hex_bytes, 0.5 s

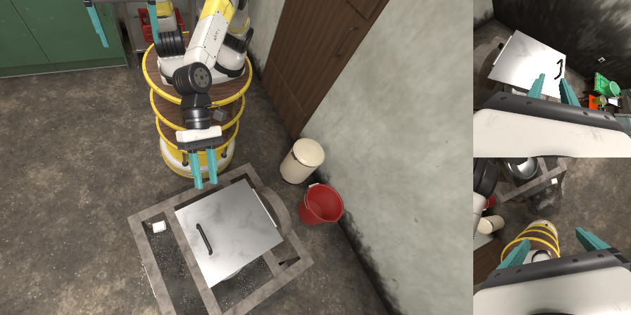R -212 388 552, 0 100 0, -94 0 -35, 110. L 5 568 250, 20 64 -74, -83 -29 -48, 36. Camera 1175, 13 86 50, 99 -15 0

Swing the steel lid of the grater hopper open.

80080080080080080000081C981DA17BA939795ACE
